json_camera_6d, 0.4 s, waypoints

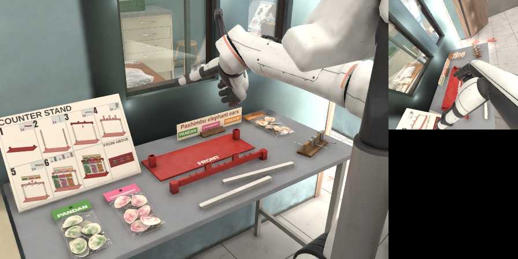R 27 -130 1066, -65 23 73, 75 3 66, 136, tips 21 -16 175, 30 148 177, 6 149 178, -18 150 173, -40 147 146. Base. Camera 722, -1 -90 -43
{"arm": {"position": [0.027, -0.130, 1.066], "rotation": [-0.133, -0.973, 0.189, 0.750, 0.026, 0.661], "gripper": 0.136, "thumb": [0.021, -0.016, 0.175], "index": [0.030, 0.148, 0.177], "middle": [0.006, 0.149, 0.178], "ring": [-0.018, 0.150, 0.173], "little": [-0.040, 0.147, 0.146]}, "base": [0.000, 0.000, 0.000]}

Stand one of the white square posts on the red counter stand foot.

{"arm": {"position": [0.027, -0.130, 1.068], "rotation": [-0.134, -0.972, 0.191, 0.749, 0.027, 0.662], "gripper": 0.136, "thumb": [0.021, -0.015, 0.175], "index": [0.030, 0.148, 0.177], "middle": [0.006, 0.149, 0.178], "ring": [-0.018, 0.150, 0.173], "little": [-0.040, 0.147, 0.146]}, "base": [-0.010, 0.009, 0.000]}
